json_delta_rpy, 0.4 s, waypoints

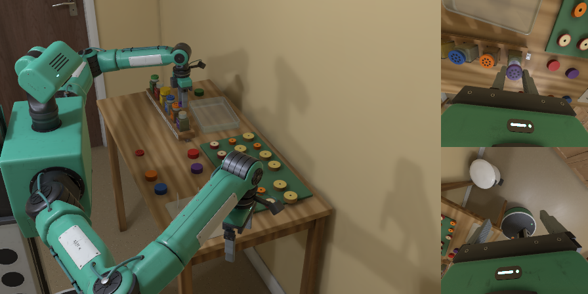R 502 -401 285, 0 0 -100, -56 -83 0, 110. L 502 545 155, -1 0 -100, 18 -98 0, 35. Base. Camera 263 -1279 1154, 18 81 -55, 98 -21 1

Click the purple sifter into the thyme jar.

{"right": {"position": {"x": 0.0, "y": 0.3, "z": 0.1}}, "left": {"position": {"x": -2.7, "y": -1.0, "z": -38.6}, "rotation": {"roll": -0.1, "pitch": 0.0, "yaw": -0.1}, "grip": 0.21}}
